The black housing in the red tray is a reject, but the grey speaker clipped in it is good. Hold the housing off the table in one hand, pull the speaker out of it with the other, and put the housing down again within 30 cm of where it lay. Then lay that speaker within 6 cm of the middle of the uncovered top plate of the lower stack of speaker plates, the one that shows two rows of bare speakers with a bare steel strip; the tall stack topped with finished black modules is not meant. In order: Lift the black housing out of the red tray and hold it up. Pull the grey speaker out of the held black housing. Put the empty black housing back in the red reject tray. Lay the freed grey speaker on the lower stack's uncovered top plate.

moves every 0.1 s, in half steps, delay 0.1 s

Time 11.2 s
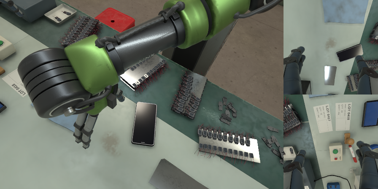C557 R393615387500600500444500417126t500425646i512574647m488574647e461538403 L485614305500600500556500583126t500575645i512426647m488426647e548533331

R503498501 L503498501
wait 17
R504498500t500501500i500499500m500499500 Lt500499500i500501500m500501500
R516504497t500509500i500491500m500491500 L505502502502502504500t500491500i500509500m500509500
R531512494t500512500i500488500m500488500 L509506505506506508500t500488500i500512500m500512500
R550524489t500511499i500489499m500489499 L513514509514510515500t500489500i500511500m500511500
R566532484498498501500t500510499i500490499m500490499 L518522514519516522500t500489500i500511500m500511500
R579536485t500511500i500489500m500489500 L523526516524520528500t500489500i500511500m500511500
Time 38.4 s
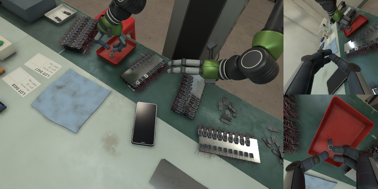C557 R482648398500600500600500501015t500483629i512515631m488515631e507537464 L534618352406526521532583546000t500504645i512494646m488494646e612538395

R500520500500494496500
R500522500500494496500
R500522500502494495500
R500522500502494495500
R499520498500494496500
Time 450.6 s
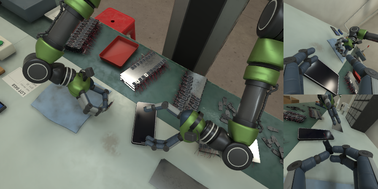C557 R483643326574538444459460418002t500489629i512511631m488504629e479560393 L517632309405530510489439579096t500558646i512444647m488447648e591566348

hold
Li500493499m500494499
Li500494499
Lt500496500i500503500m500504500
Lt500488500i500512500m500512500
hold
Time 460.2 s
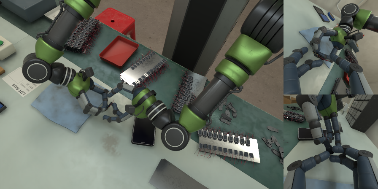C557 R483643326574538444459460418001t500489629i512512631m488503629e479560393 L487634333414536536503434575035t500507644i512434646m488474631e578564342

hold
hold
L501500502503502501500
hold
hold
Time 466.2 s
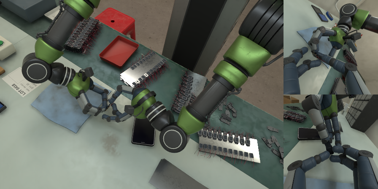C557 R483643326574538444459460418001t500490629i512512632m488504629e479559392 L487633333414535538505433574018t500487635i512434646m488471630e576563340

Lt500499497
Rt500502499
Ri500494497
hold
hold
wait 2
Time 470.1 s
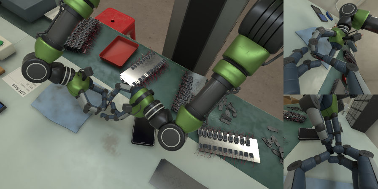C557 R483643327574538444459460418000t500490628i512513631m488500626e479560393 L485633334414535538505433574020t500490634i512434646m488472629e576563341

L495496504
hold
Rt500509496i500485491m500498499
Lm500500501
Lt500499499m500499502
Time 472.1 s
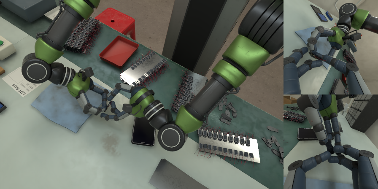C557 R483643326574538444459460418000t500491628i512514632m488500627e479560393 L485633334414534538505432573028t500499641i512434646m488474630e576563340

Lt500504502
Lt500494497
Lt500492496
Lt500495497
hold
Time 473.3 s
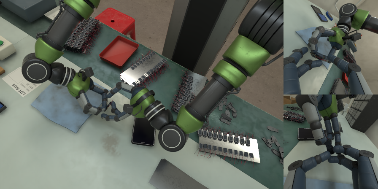C557 R483643326574538444459460418000t500491628i512513631m488500627e479560393 L486633334414534538505432573029t500500641i512434646m488474630e576563340

hold
L503498501
L504500503
L504502505
hold
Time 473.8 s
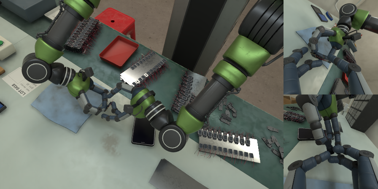C557 R483643326574538444459460418000t500490629i512513631m488500627e479560393 L486633334414534538505432573029t500500641i512434646m488474630e576563340

L504502503
Rt500508496i500484490m500498499 L505502502
Rt500504499i500487493m500501501 L506502499
Rt500503499i500489494m500502501 L507500497
hold
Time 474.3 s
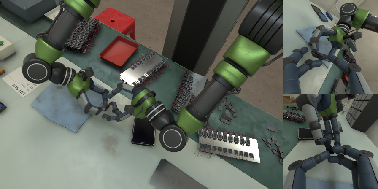C557 R483643326574538444459460418000t500489631i512511630m488500628e479560393 L487634334414534538505432573029t500500641i512434646m488474630e576563340

Rt500506495i500493498 L504498498
Rt500507494 Lm500500499
Rt500506495
Ri500492496
Rt500504498i500493496m500501501 Lt500499500
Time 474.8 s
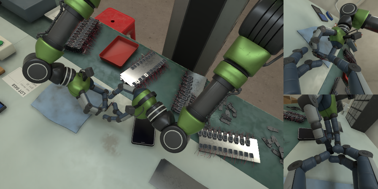C557 R483643326574538444459460418000t500490629i512512632m488501628e479560393 L487634333414534538505432574029t500500641i512434646m488474630e576563340

Rt500502499i500494497m500502502
L503498501500498500500
hold
L502498499503496501500
L500498500503494501500
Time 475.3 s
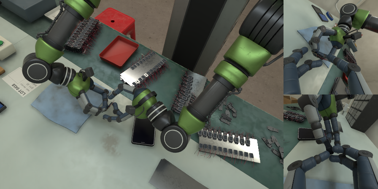C557 R483643326574538444459460418001t500489629i512512632m488503630e479560393 L487634333414534537505432573028t500499641i512434646m488474629e577563340

L500498500503494501500
L500498500503494501500
L502498499503494501500
L502498499504494503500
hold
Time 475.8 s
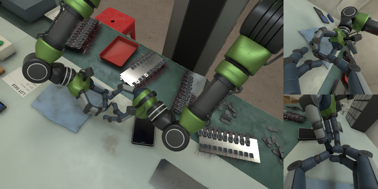C557 R483643326574538444459460418001t500489629i512511632m488503630e479560393 L487634333412533534502431572028t500499641i512434646m488474629e577564341

L502498499504496503500
L502498499503494501500
L502498499503494501500
L502498499503494501500
L500498500503494501500
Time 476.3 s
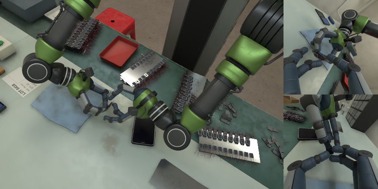C557 R483643326574538444459460418001t500489629i512511632m488503630e479560393 L487634332411531532500429571028t500499641i512434646m488474629e578564342

L500498500503494501500
Ri500494496 L500498500503494501500
L502498499504496503500
L502498499504496503500
L502498499504496503500
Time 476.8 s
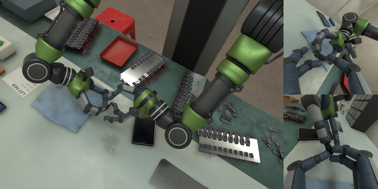C557 R483643326574538444459460418001t500489630i512511631m488503630e479560393 L487634332409530529499428569028t500499641i512434646m488474629e578564342

L500498500503494501500
L500498500503494501500
L502498499503494501500
Rt500505498i500494497m500499499
hold
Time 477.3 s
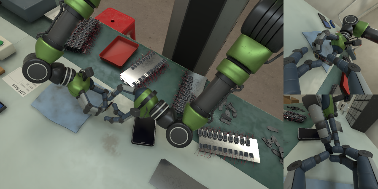C557 R483643326574538444459460418001t500489630i512511631m488503630e479560393 L487633332408528527497426568028t500499641i512434646m488474629e579564343

Rt500506497i500493496
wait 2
L500498504
hold
L500498504
L500498504
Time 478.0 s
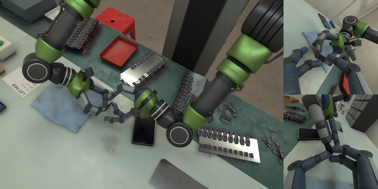C557 R483643326574538444459460418001t500489630i512511631m488502629e479560393 L487633332408528526497426568028t500499641i512434646m488474629e579564343

L500498504
L498498505
hold
hold
hold
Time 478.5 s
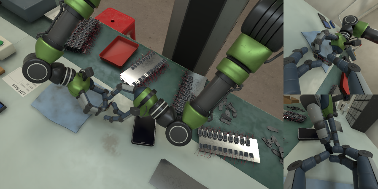C557 R483643326574538444459460418001t500489630i512511631m488502629e479560393 L486633332408528526497426568028t500499641i512434646m488474629e579564343

hold
Lt500492494
hold
hold
Lt500495497
Lt500494496
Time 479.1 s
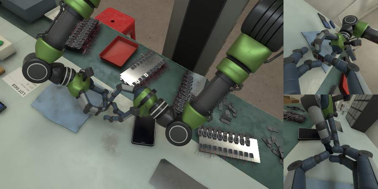C557 R483643326574538444459460418001t500489630i512511631m488502629e479560393 L486633332408528526497426568022t500493636i512434646m488473629e579564343

Lt500493496
Lt500493495m500501501
Rt500507496i500492496m500499499 Lt500493496
Rt500508495i500491495m500498498 Lt500494496
Rt500509494i500490494m500497498 Lt500496496
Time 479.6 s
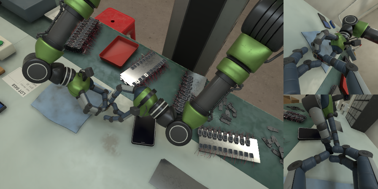C557 R483643326574538444459460418000t500489630i512511631m488502628e479560393 L486633332408529526497426568019t500489635i512434646m488472629e579564344

Rt500510493i500488493m500497498 Lt500497497
Rt500511493i500487493m500497498 Lt500498497
Rt500512492i500486492m500496498 Lt500499498
Rm500497498 Lt500500498
Lt500499499
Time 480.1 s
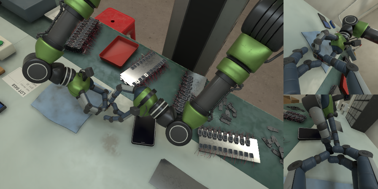C557 R483643326574538444459459418000t500489629i512512631m488499627e479560393 L486633332408529526497427568020t500491634i512434646m488473629e579564344

Rt500513492
Lt500497500
L500498504
Lt500496499
L498498505t500496498
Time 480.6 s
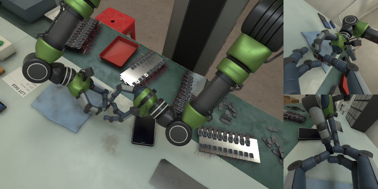C557 R483643326574538444459459418000t500489629i512512631m488499627e479560393 L486633332408529526497426568021t500491636i512434646m488473629e579564344

Lt500496497
hold
Lt500497496
Lt500498496
hold
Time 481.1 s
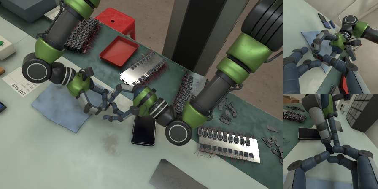C557 R483643326574538444459459418000t500489629i512512631m488499627e479560393 L486633333408529526496427568020t500490635i512434646m488472629e579564344

Lt500499497
Lt500499498
Lt500498499
L500498504t500497501
Lt500496502
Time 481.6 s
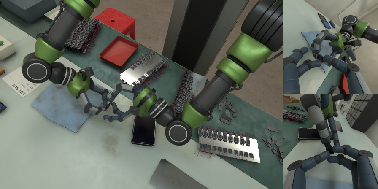C557 R483643326574538444459459418000t500489629i512512631m488499627e479560393 L486633333408529526496427568021t500491635i512434646m488472629e579564344

L498498505
hold
L496498506t500497497
hold
hold
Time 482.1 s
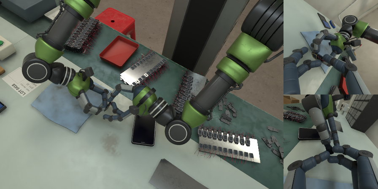C557 R483643326574538444459459418000t500489629i512512631m488499627e479560393 L485633333408529526496426568020t500490636i512434646m488472629e580564344

Lt500498497
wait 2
L499498503501504502500
L500498504501508502500
L498498505499512503500
L498498505499512503500
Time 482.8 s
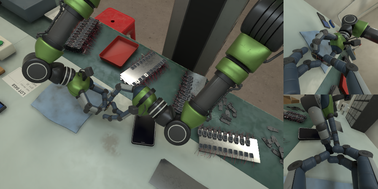C557 R483643327574538444459459418000t500489630i512512631m488499627e479560393 L485633333409528529498427568021t500491635i512434646m488472629e578564343

L498498505500512504500m500503501
L498498505500512504500
Rt500512493i500485491 Lt500497498m500503501
hold
hold
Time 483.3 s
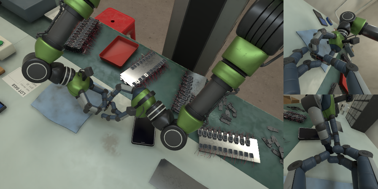C557 R483643327574538444459459418000t500489630i512512631m488499627e479560393 L485633334410527534504427568021t500491636i512434646m488472628e574562338

hold
hold
Lt500492492m500502501
hold
L499496503
Lt500494495m500503502
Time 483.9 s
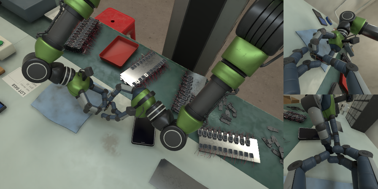C557 R483643327574538444459459418000t500489630i512512631m488499627e479560393 L485633334410527535504427568020t500489633i512434646m488471628e574562338

hold
Lt500495496
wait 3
L499498503498504501500
L499496503498508501500
L497496504497510499500
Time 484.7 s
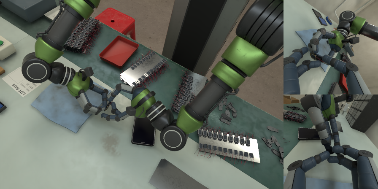C557 R483643326574538444459459418000t500489630i512512631m488499627e479560393 L485633334411528536505427569020t500489633i512434646m488471628e573562338

L497496504496512500500
L497496504496512500500
L497496504496514502500
L495494504496514502500m501503502
L495494504496512502500m501503502
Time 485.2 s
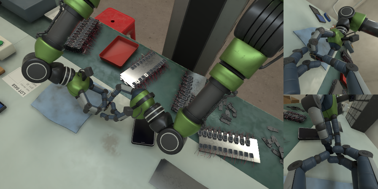C557 R483643326574538444459459418000t500489630i512512631m488499627e479560393 L485633334414530542509429570020t500489633i512434646m488471627e570561335

Lm501503502
Lm501503502
L498494505499504503500m501503503
Lm501503503
Lm501503503
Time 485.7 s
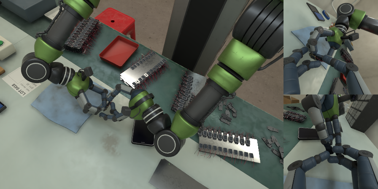C557 R483643326574538444459459418000t500489630i512512631m488499627e479560393 L485633334416530544511430571020t500489633i512434646m488471627e569560334

Lm501503503
L497496504m501503502
Lm501503502
L499496503m501503503
Lm501503503
L501496502m501503503
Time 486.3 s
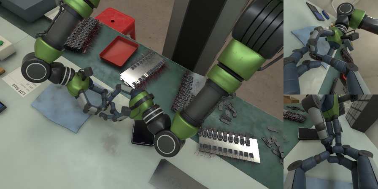C557 R483643326574538444459459418000t500489630i512512631m488499627e479560393 L485633334416530544512430571020t500489633i512434646m488471627e569560333

Lm501503503
L501496502m501503503
Lm501502502
L501498502m501502502
Lm501502502
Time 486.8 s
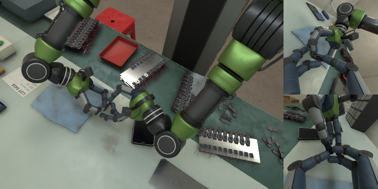C557 R483643326574538444459459418000t500489630i512512631m488499627e479560393 L486633334416530544512430570020t500489633i512434646m488471627e569560333

Lm501502502
Lm502502502
Lm502502503
Lm502502503
Lm502502503
Lm502502502
Lm502501502
L502496504m502501502
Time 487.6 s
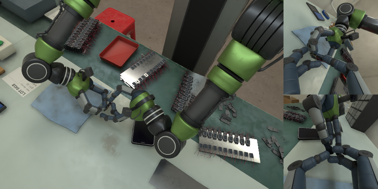C557 R483643326574538444459459418000t500489630i512512631m488499627e479560393 L486633334416530544512430570019t500489633i512434646m488471628e568560332

Lm502501502
L503496501m502501502
L503496501t499495496m502502502
L503496501m502502502
Lm502502502
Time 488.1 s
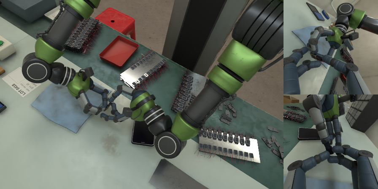C557 R483643326574538444459459418000t500489630i512512631m488499627e479560393 L486633333416530544512430570019t500489633i512434646m488471628e569560333

Lm502502502
Lm502502502
Lm502502502
Lt499495497m502502502
Lt499495497m503502502
Lt499495496m503502502
L501498502t499496496m503502502
Lt499496496m503502502
L503498501t499496496m503501502
Lt499495496m503501502
L503496501t499495496m503501502
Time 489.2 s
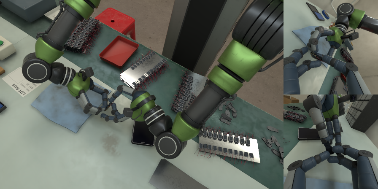C557 R483643326574538444459459418000t500489630i512512631m488499627e479560393 L487633333416530544512430570019t500489633i512434646m488471628e569560332

L503496501t499495496m503501502
Lt499495496m503501501
L503498501t499496496m503501501
L503498501t499496496m503501501
Lt499496497m503501502
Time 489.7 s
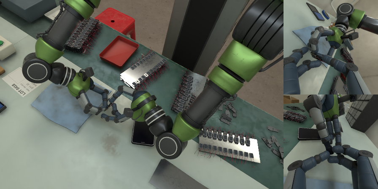C557 R483643326574538444459459418000t500489630i512512631m488499627e479560393 L487633333416530544512430570019t500489633i512434646m488471628e569560332

Lt499496497m503501502
Rt500508495i500487492m500499500 Lt499496497m504501502
Rt500509495i500486492 Lt499496496m504501501
Rt500511494i500485491m500498499 Lt499496497m504501501
Rt500509495i500486492m500499499 Lt500506505m500501500
Rt500505498i500489494m500502501 Lt500515510m500501500
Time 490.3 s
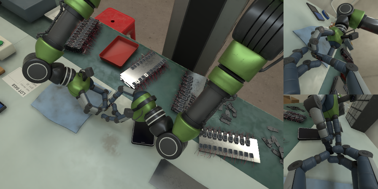C557 R483643326574538444459460418000t500489630i512512631m488499627e479560393 L487633333416530544512430570021t500490635i512434646m488472629e569560332

Ri500490494 Lt500523512m500500501
Lt500517508m500499500
Lt500500499
Lt500490495
Lt500489495
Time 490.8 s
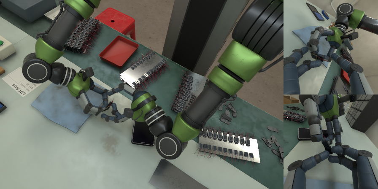C557 R483643326574538444459460418000t500488631i512509629m488501628e479560393 L487633333416530545513430570035t500505643i512434646m488471629e568559332

Rt500507496i500493497
hold
hold
hold
hold
L503496501
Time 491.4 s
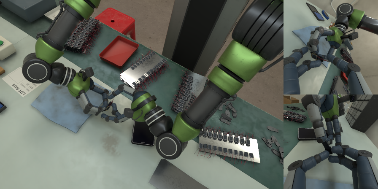C557 R483643326574538444459460418000t500488631i512509629m488501628e479560393 L487633333416530545513430570029t500499640i512434646m488471629e568559332

hold
Rt500508495i500493498
hold
Lt500499499
hold
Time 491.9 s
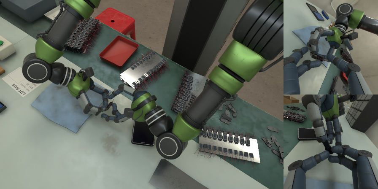C557 R483643326574538444459460418000t500489631i512510631m488501628e479560393 L487633333416530545513430570029t500498640i512434646m488471629e569560332

hold
L503500501
L505500502
L507500501
L507500501
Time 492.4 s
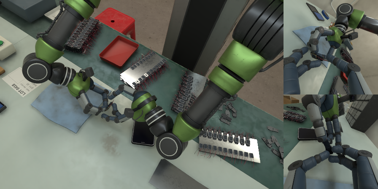C557 R483643326574538444459460418000t500489631i512511631m488501628e479560393 L487633333415529545513430570028t500498639i512434646m488471629e569560332

hold
L504500500
hold
hold
hold
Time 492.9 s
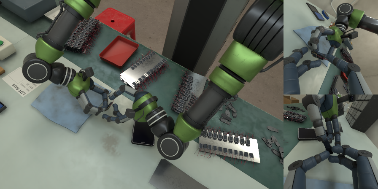C557 R483643326574538444459460418000t500489631i512511631m488501628e479560393 L488634333415529545513430570028t500498639i512434646m488471629e569560332

Lt500494496
hold
Lt500496497
Lt500496498
Lt500496498
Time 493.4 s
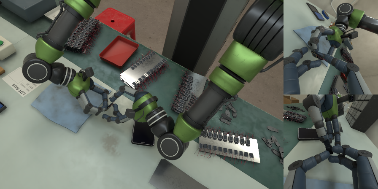C557 R483643326574538444459460418000t500489631i512511632m488501628e479560393 L488634333415529545513430570023t500492636i512434646m488471629e569560332

Lt500496498
hold
Lt500500499m500501500
Lt500502501
Lt500504502
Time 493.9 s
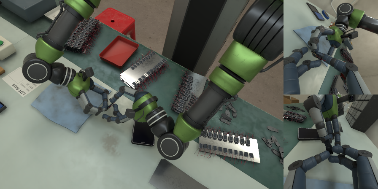C557 R483643326574538444459460418000t500489630i512511632m488501628e479560393 L488634333415530545513430570021t500491635i512434646m488471629e569560332

Lt500505503
Lt500503502
Lt500499500
Lt500498499
hold
L501498502502498499500t500499499
L501498502503494501500
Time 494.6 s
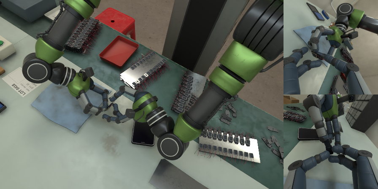C557 R483643326574538444459460418000t500489630i512511632m488501628e479560393 L488634333415529545513430570023t500493636i512434646m488472629e569560332

L501498502503492501500
L503496501504492503500
L503496501504492503500
L503496501505490502500
L502498499505490502500
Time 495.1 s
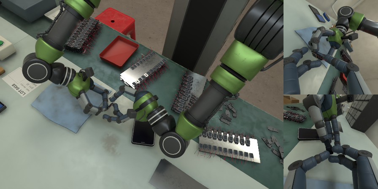C557 R483643326574538444459460418000t500489630i512511632m488501628e479560393 L488633333413528541510428569022t500493636i512434646m488472629e571561334

L500498500504490500500
L500498500504490503500
L501498502503490501500
L503496501504490503500
L503496501504492503500
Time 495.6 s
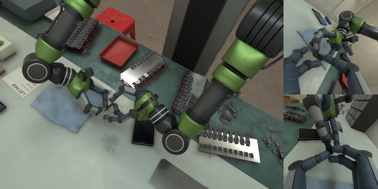C557 R483643326574538444459460418000t500489630i512511632m488501628e479560393 L488633332410526535506426568022t500493636i512434646m488472629e573562337

L502496499505492502500
L500498500504492500500
L500498500503494501500
hold
hold
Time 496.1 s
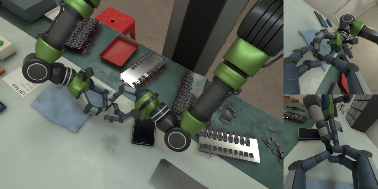C557 R483643326574538444459460418000t500489630i512511632m488501628e479560393 L487633332408524532503425566023t500493636i512434646m488472629e574562338

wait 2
L501498502
L499498503
hold
L499498503t500499500
hold
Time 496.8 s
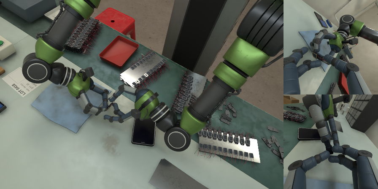C557 R483643326574538444459460418000t500489630i512511632m488501628e479560393 L487633332408524532503425566023t500493636i512434646m488472629e574562338

Lt500498499
Rt500506496i500491494
hold
hold
Lt500493493
